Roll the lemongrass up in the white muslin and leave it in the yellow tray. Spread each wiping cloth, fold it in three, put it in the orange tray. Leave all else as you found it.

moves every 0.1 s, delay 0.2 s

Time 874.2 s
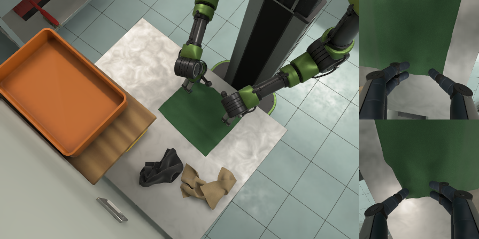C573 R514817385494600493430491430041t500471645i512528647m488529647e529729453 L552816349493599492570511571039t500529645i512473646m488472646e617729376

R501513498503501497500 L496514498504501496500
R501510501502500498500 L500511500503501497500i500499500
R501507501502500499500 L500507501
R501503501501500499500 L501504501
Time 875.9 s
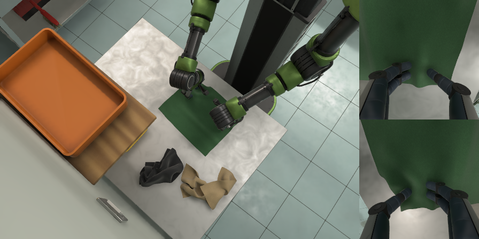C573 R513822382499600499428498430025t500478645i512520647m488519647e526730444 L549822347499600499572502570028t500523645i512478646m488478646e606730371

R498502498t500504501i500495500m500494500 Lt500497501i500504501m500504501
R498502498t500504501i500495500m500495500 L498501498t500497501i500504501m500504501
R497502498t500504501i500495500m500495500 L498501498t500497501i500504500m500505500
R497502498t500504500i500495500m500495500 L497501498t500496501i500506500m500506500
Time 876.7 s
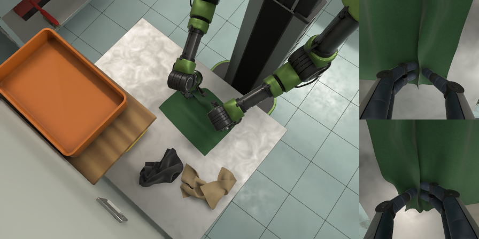C573 R511822380499600498428498430003t500488645i512509647m488507647e525730442 L547822345499600499572502570008t500514645i512488647m488489647e604729369

Rt500499500i500494500m500495500 L499501499t500496500i500505500m500505500
Ri500494500 Lt500495500i500506500m500506500
Rt500506498i500495498m500495498 Li500506500m500506500
Rt500517493i500489494m500489494 Lt500496498i500505498m500504498
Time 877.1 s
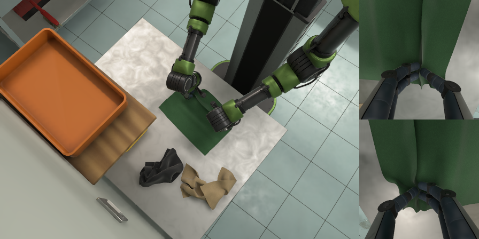C573 R510822380499600498428498430000t500489646i512505648m488503647e525730442 L546822344499600498572502570000t500510646i512494647m488494647e603729369

Rt500525487i500483490m500483490 Lt500485493i500513494m500512494
Rt500526485i500482489m500481488 Lt500476487i500519490m500519490
Rm500481489 L501502500t500473485i500522489m500521489
Rt500525486
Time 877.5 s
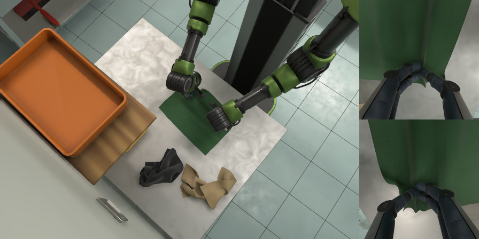C573 R510822380499600498428498430000t500490645i512503646m488502647e525730442 L546822344498600498572502570000t500509646i512496647m488496647e603729369

Li500521489
hold
hold
hold
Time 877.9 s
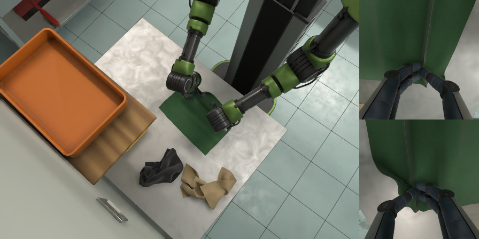C573 R510822379499600498428498430000t500491645i512503646m488502646e525730442 L546822344498600499572502570000t500508645i512496647m488497647e603729369

R500499501499500501500 L501499501
R500495501 L501496501498500501500
R501491501498500502500 L501491501498500502500
R501486502497499503500 L501486501497500503500
R502481501496499504500 L501481501496499504500
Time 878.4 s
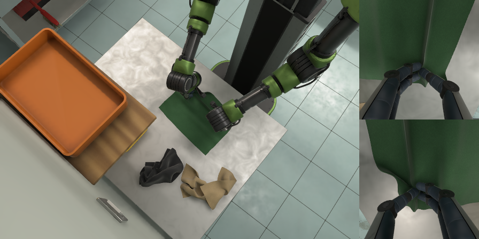C573 R510821379498600497428496431000t500491645i512502646m488502646e525730443 L545821344498600497572504570000t500508645i512496647m488497647e604730370

R501476500494499505500 L501478501494499505500
R499471497492498507500 L501472499492498507500
R497466495491498508500 L500467497491498508500
R496463493490498509500 L499462495490498509500
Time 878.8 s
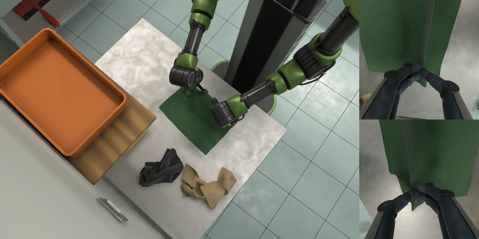C573 R510814379492599491430488430000t500491645i512502646m488502646e528730450 L545814344492599491570512570000t500508645i512496647m488497647e611730373

R495462492490498509500 L498461495490498509500
R495463492491498509500 L498463495491498508500
R495464491492498508500 L498465495492498507500
R494466491493498507500 L497466494493498507500
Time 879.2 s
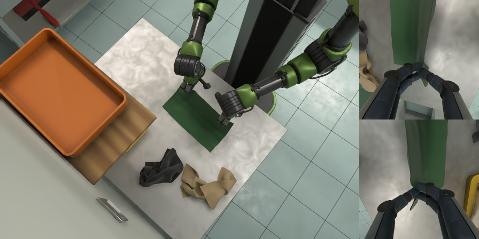C573 R508801376482596479433472431000t500491645i512502646m488502646e530729457 L544801341482596480566527570000t500508645i512496647m488497647e620729377

R493467491493498506500 L496466493493498507500
R493468491494498506500 L495467493493498507500
R493469491494498507500 L495468493493498506500
R495474492495499506500 L496474494495498505500
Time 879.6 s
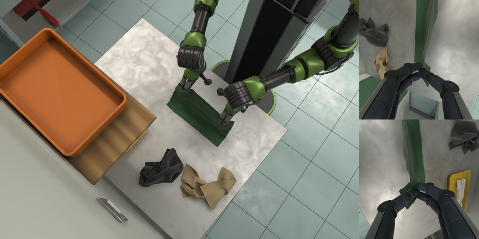C573 R506789372475592471438462432000t500491645i512502646m488502646e530728460 L543789339474592471562538568000t500508645i512496647m488497647e624728379

R496481494496499504500 L497481496496499504500
R498489497 L498489498
hold
hold
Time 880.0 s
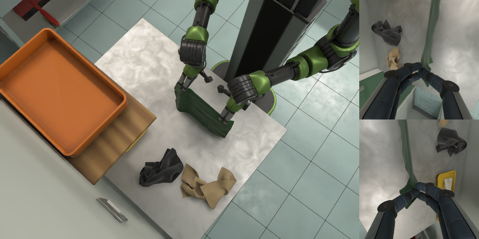C573 R504782370471589466441455433000t500491645i512502646m488502646e530728461 L541781337470589466559545567000t500508645i512496647m488497647e626728380

hold
hold
hold
hold
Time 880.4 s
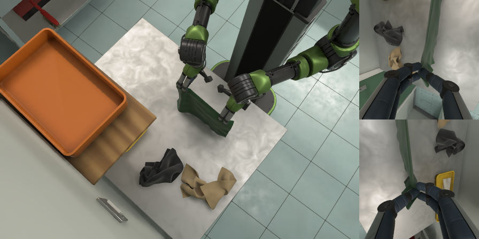C573 R504781370471589466441455433000t500491645i512502646m488502646e530728460 L541781337470589466559545567000t500508645i512496647m488497647e626728380

hold
hold
hold
hold
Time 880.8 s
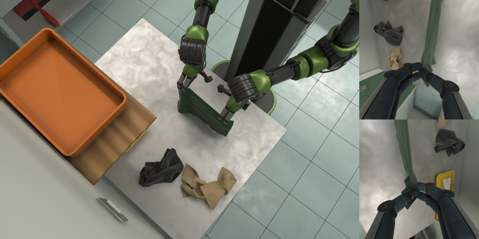C573 R504781370471589466441455433000t500491645i512502646m488502646e530728460 L541781337470589466559545567000t500508645i512496647m488497647e626728380

hold
hold
hold
hold
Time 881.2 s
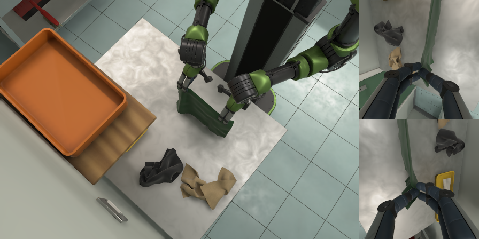C573 R504781370471589466441455433000t500491645i512502646m488502646e530728460 L541781337470589466559545567000t500508645i512496647m488497647e626728380

hold
hold
hold
hold
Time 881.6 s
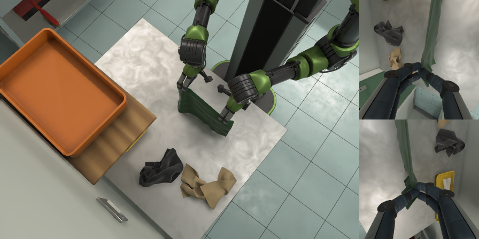C573 R504781370471589466441455433000t500491645i512502646m488502646e530728460 L541781337470589466559545567000t500508645i512496647m488497647e626728380

hold
hold
hold
hold
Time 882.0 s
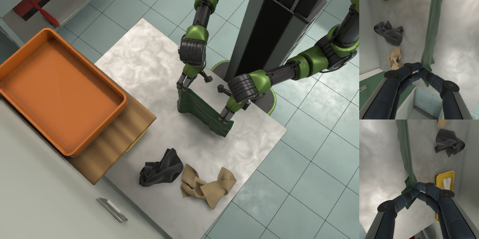C573 R504781370471589466441455433000t500491645i512502646m488502646e530728460 L541781337470589466559545567000t500508645i512496647m488497647e626728380

hold
hold
hold
hold
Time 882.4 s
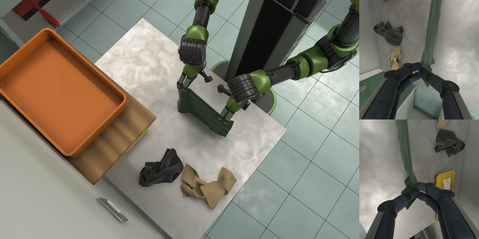C573 R504781370471589466441455433000t500491645i512502646m488502646e530728460 L541781337470589466559545567000t500508645i512496647m488497647e626728380

hold
hold
hold
hold
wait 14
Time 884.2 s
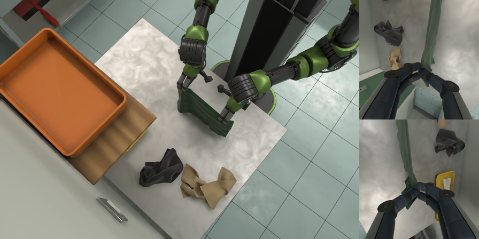C573 R504781370471589466441455433000t500491645i512502646m488502646e530728460 L541781337470589466559545567000t500508645i512496647m488497647e626728380

hold
hold
hold
hold
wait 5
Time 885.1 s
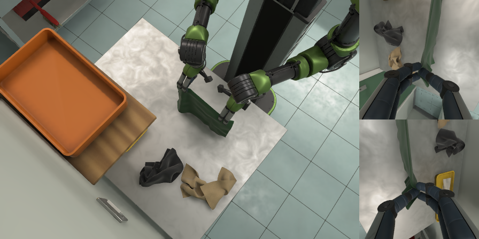C573 R504781370471589466441455433000t500491645i512502646m488502646e530728460 L541781337470589466559545567000t500508645i512496647m488497647e626728380

hold
hold
hold
hold
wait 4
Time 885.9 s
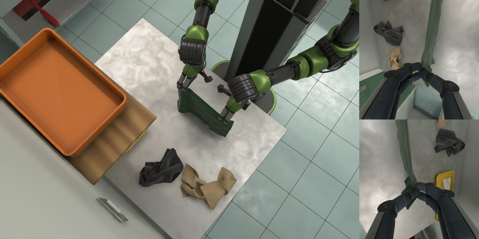C573 R504781370471589466441455433000t500491645i512502646m488502646e530728460 L541781337470589466559545567000t500508645i512496647m488497647e626728380

hold
hold
hold
hold
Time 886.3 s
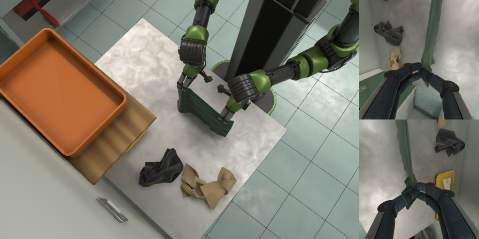C573 R504781370471589466441455433000t500491645i512502646m488502646e530728460 L541781337470589466559545567000t500508645i512496647m488497647e626728380

hold
hold
hold
hold
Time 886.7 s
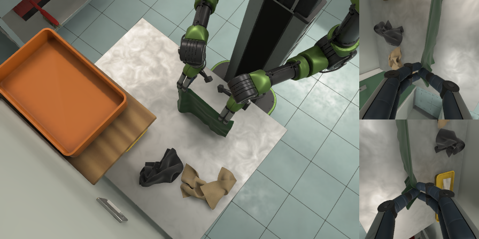C573 R504781370471589466441455433000t500491645i512502646m488502646e530728460 L541781337470589466559545567000t500508645i512496647m488497647e626728380

hold
hold
hold
hold
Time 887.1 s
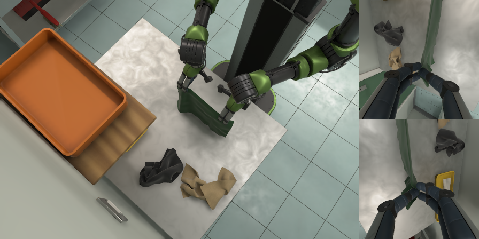C573 R504781370471589466441455433000t500491645i512502646m488502646e530728460 L541781337470589466559545567000t500508645i512496647m488497647e626728380

hold
hold
hold
hold
